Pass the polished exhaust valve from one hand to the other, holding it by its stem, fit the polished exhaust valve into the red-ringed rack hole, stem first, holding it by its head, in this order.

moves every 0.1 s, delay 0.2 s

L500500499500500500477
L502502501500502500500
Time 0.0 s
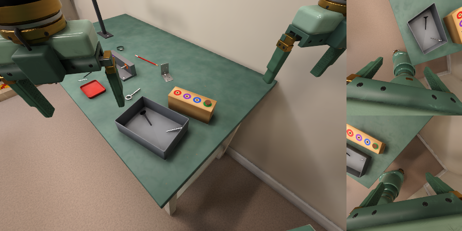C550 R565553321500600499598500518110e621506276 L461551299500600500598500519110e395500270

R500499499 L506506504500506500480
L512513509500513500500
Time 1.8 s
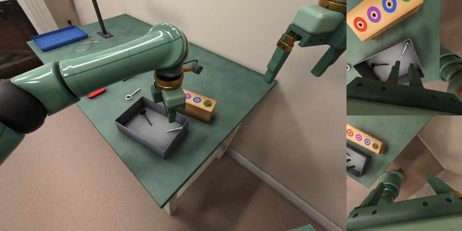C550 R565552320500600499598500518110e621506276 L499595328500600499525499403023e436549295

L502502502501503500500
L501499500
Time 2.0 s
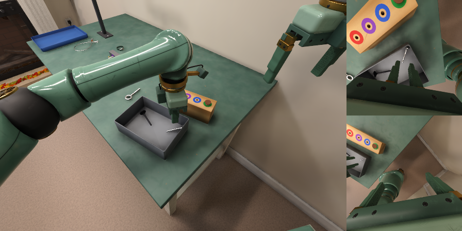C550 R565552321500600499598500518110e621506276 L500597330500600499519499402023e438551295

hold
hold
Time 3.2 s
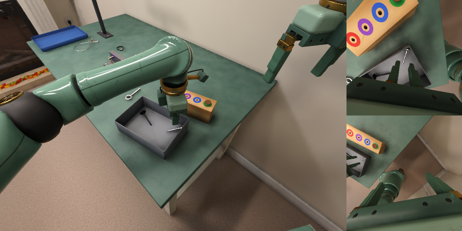C550 R565552321500600499598500518110e621506276 L500602330500600500519500402023e437554294

L500524499
L500515500
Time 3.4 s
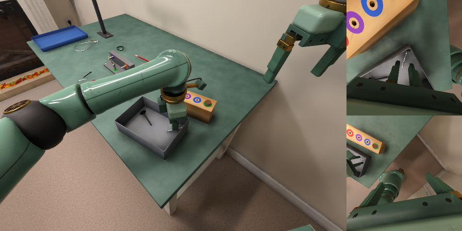C550 R565552320500600499598500518110e621506276 L500609329500600500520500402023e438558293

L500508500
hold
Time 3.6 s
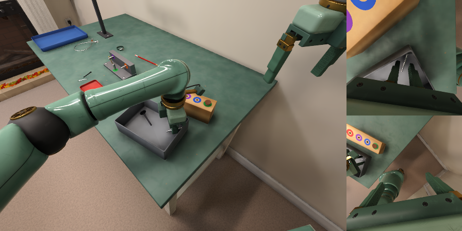C550 R565552320500600499598500518110e621506276 L500613329500600500520500402023e438561292

L500501499
L500500499500500500476
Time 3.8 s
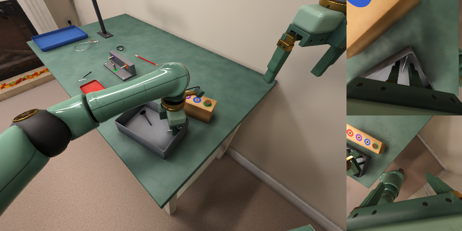C550 R565552321500600499598500518110e621506276 L500614329500600500520500402023e438561292

hold
hold
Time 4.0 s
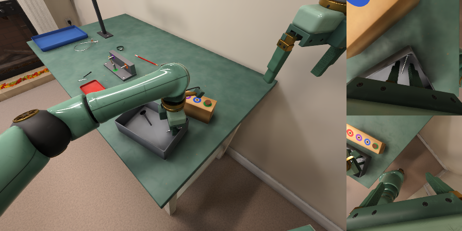C550 R565552321500600499598500518110e621506276 L500614329500600500520500402022e438561292

hold
hold
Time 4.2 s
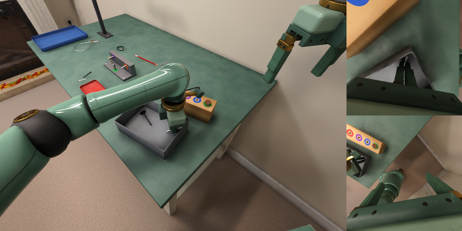C550 R565552321500600499598500518110e621506276 L500614329500600500520500402004e438561292

hold
R498500500500500500485 L498495499
R495500501500501501474 L495489498
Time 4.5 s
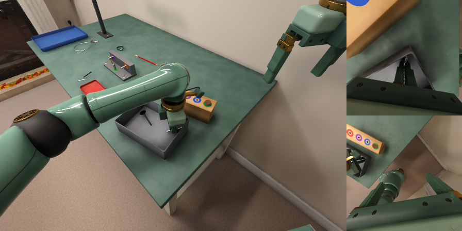C550 R565552321500600499598500518110e621506276 L500614329500600500520500402004e438561292

R486501504501502503500e496504510 L490478498
R476503508502503505490e493506516 L487467498
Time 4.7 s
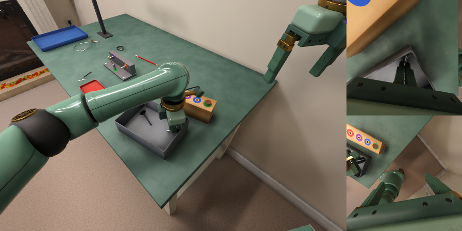C550 R564553321499600499598501518084e621506276 L499612329500600500520500402004e437560293

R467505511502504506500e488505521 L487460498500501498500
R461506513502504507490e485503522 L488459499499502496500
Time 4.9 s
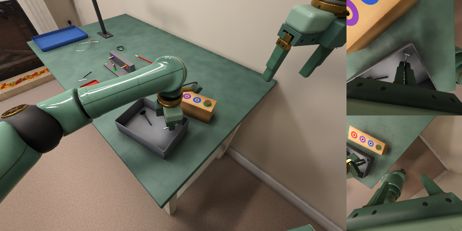C550 R559554323496600500599504516074e619508280 L496605329500600500520500402004e433556294

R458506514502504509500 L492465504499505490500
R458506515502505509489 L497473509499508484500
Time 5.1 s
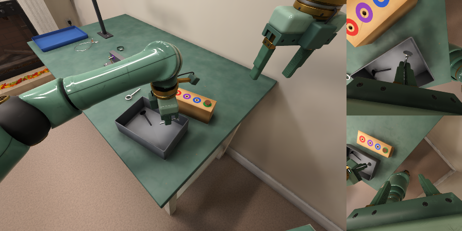C550 R551555326491600501599508513064e616508285 L493596329503600500519500402004e429551294

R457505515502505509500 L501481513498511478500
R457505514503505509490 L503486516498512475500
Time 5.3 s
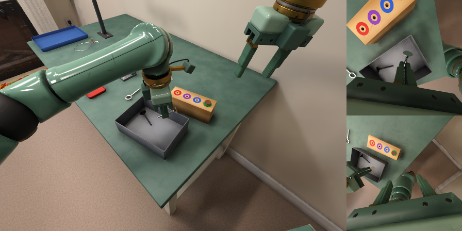C550 R542557329485599503599514509053e612508290 L493590331515599499513497401004e425552294

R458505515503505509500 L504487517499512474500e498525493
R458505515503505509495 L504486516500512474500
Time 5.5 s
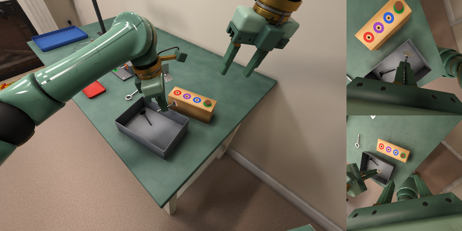C550 R532558332479598505598520506043e607507294 L494587334532594494502493400004e424556292

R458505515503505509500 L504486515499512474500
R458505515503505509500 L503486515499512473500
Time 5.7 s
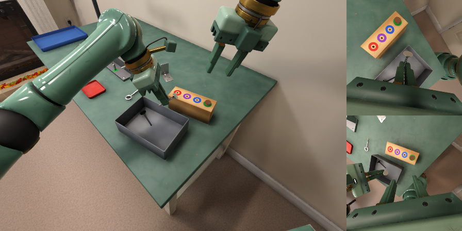C550 R523559336474596507596526502038e602507298 L495584337549586490492493401004e424561291

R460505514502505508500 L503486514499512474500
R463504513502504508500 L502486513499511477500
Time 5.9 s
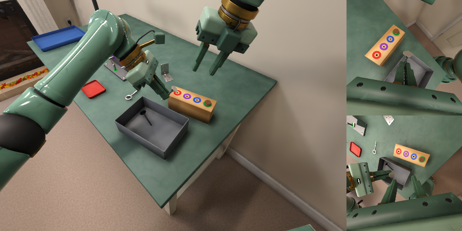C550 R514560339468594510595532499038e597508302 L495581341564575483481494402004e426563291

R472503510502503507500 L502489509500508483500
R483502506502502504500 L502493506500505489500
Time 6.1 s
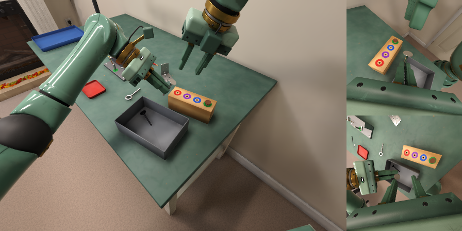C550 R506562342464592511593537497038e592509305 L496578344575562476471497404004e430562291

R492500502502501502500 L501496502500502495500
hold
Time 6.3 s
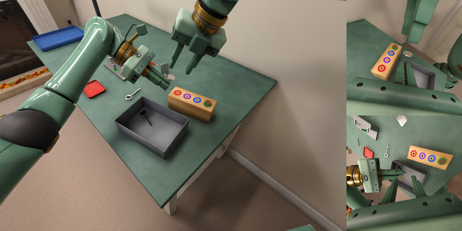C550 R502562343461591513592540495038e590510306 L496577345579554472467499406004e433560292

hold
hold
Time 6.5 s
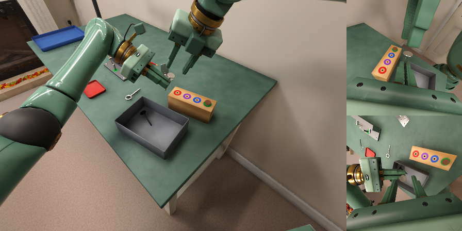C550 R501562344460591514591540495038e590510306 L496577345580554472467500406004e433560292

hold
R498501499499500499495
R496504499498500497494
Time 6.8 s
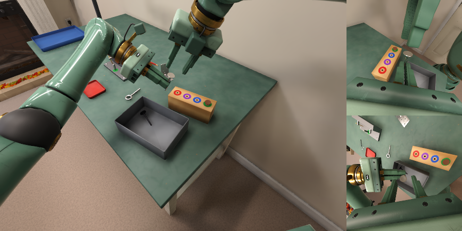C550 R501562344460591514591541495038e590510306 L496577345580554472467500406004e433560292

R494507498498500495500
R492509498498500494500
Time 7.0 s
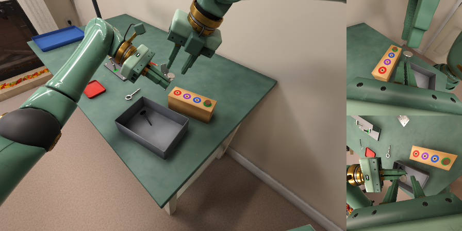C550 R501563344462592513592539495032e588510307 L496577345579554472467500406004e433560292

R493510499498500496500
R495509499499500498500
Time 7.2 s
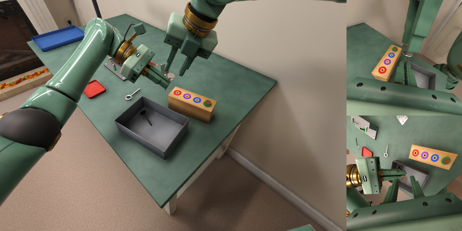C550 R499565343466593511594534494032e584509308 L496577345579554472467500406004e433560292

R498506500
R499503500
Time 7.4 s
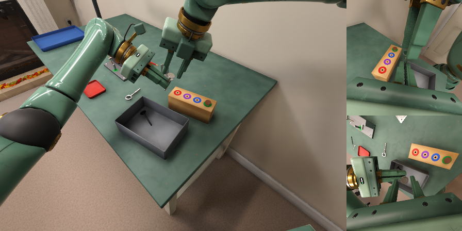C550 R498567343468594510594533494032e582509309 L496577345579554472467500406004e433560292

R499501499
hold
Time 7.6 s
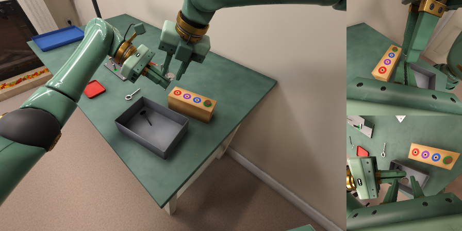C550 R498568344468594510594533494032e582510310 L496577345579554472467500406004e433560292

hold
R500499500500500500468
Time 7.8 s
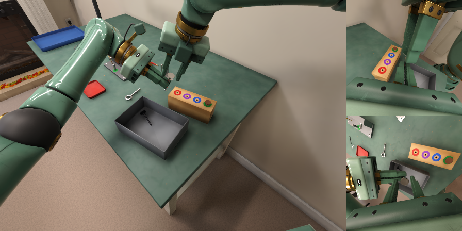C550 R497569343468594510594533494032e582510310 L496577345579554472467500406004e433560292

hold
R500500499
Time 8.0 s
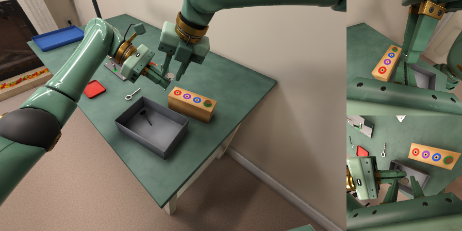C550 R497568343468594510594533494024e582510310 L496577345579554472467500406004e433560292

hold
hold
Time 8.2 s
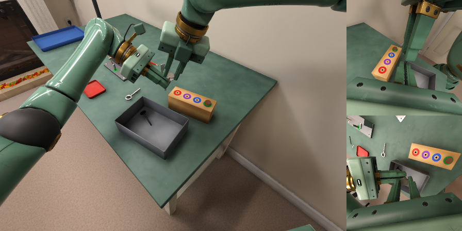C550 R497569343468594510594533494021e582510310 L496577345579554472467500406004e433560292

hold
L500499500500500499518
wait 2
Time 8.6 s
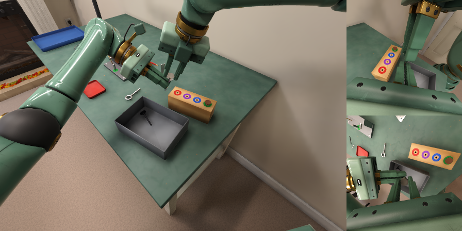C550 R497569343468594510594533494021e582510310 L496577345580554472467500406006e433560292

hold
L497498500
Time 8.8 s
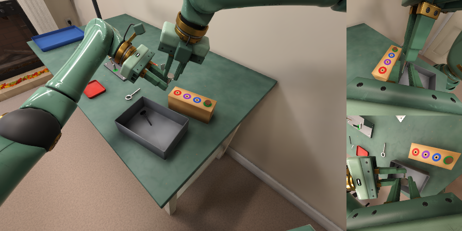C550 R497569343468594510594533494021e582510310 L496577346580553472467500406022e433560292

L492494501
R501500502500500498500 L482492500
R503501506499500496500e490495501 L470491497
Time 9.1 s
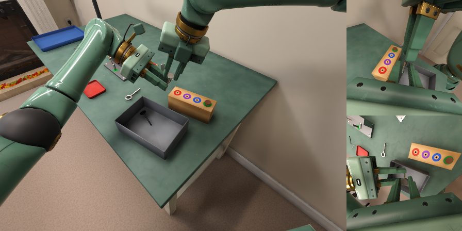C550 R497569343468594510594533494021e582510310 L495576346580553472467500406022e432559292

R506505516497500490500 L461492492
R511510529495501483500 L456496487
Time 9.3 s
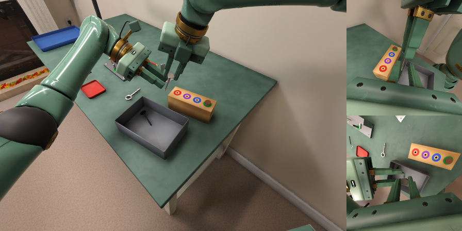C550 R498569344470595510595531494021e580509310 L490574346580553472467500406022e428559292

R512515533495501480500 L460499485500501500500
R510517528496500483500 L469500487
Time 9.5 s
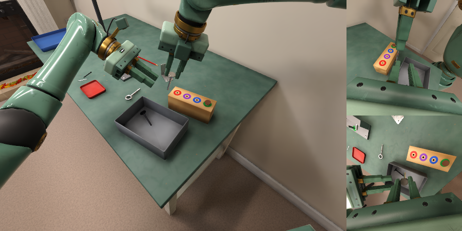C550 R499571349478597506597522493021e573509312 L481573344580553473467500405022e420561290

R507517518498500489500 L481500491
R504513508500500495500 L492500495
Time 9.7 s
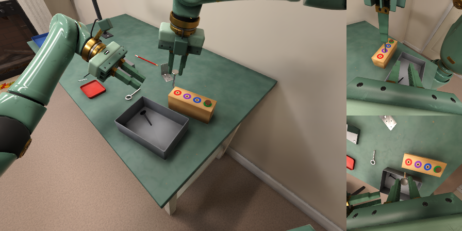C550 R502574356492600502599508492021e564511314 L473573341580553473467500406022e414562287

R502508502500500498500 L498499498
hold
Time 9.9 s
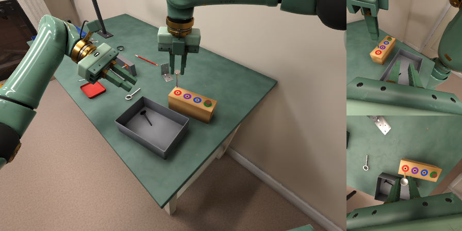C550 R503578359499600500600501492021e561513314 L470573340580553472467500406022e413563286

hold
hold
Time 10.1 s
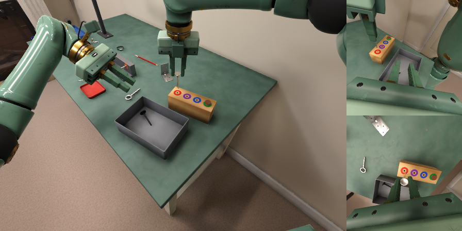C550 R503580359500600500600500492021e560514315 L469573340580553472467500406022e412563287

hold
hold
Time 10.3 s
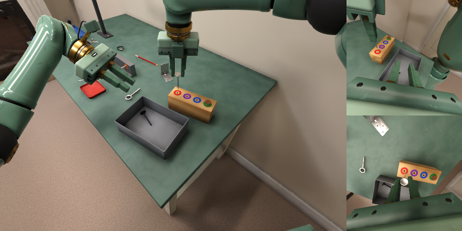C550 R503580359500600500600500492021e560514315 L470573340580553472467500406022e412563287

hold
hold
R500499499
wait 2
R501502499501500501500
R501504500501500502500
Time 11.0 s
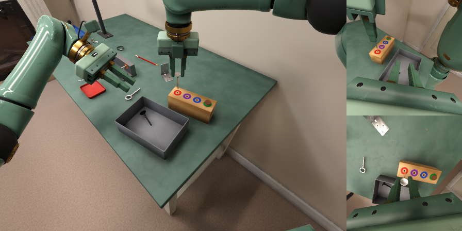C550 R503580359500600500600500492021e560514315 L470573340580553472467500406022e413563287

R501507500501500502500
R500508500501500502500
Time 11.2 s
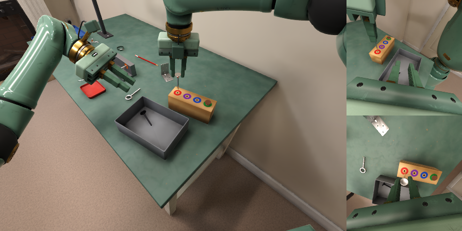C550 R504581359498600501600502492021e562514315 L470573340580553472467500406022e413563287

R500507499
R500504500
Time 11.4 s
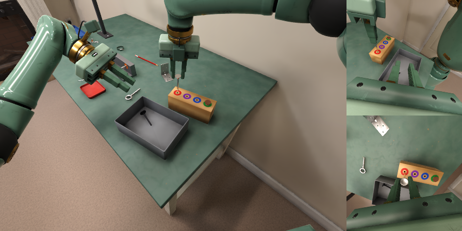C550 R504583359497600502600503492021e563515315 L470573340580553472467500406022e413563287

R500502500
hold
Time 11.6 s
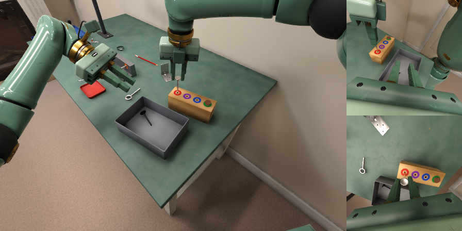C550 R504584359497600502600503492021e563516315 L470573340580553472467500406022e413563287

hold
hold
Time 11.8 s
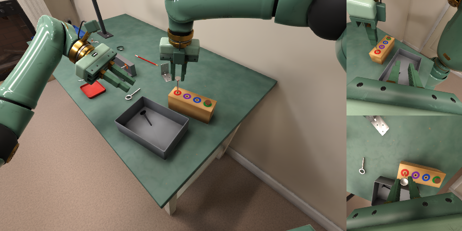C550 R503584359497600502600503492021e563516315 L470573340580553472467500406022e413563287

hold
R500500499
hold
R501502499
R501503499
R500503499
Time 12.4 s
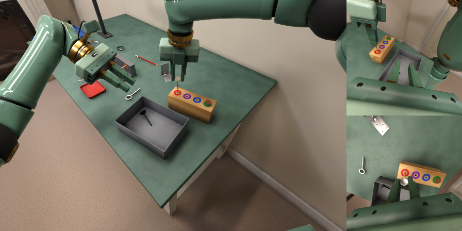C550 R503584359497600502600503492021e563516315 L470573340580553472467500406022e413563287

R500503499
R500504499
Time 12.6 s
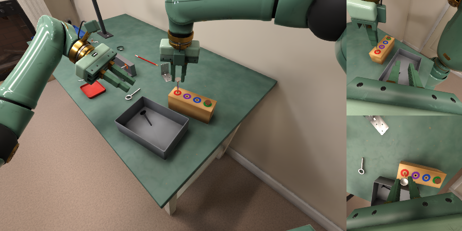C550 R504585359497600502600504492021e563517315 L470573340580553472467500406022e413563287

R500505500
R500504500
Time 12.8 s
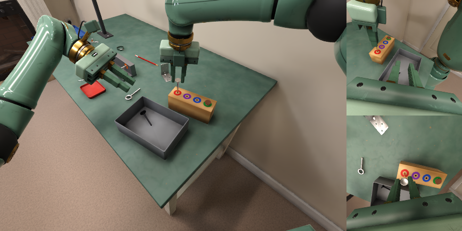C550 R504586359497600502600503492021e563517316 L470573340580553472467500406022e413563287

hold
hold
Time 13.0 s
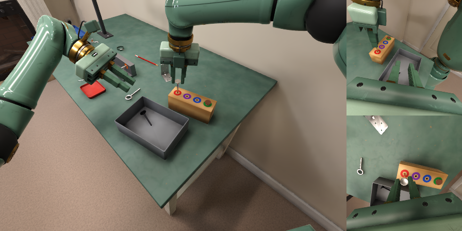C550 R504587359497600502600503492021e563518316 L470573340580553472467500406022e413563287

hold
R500504499
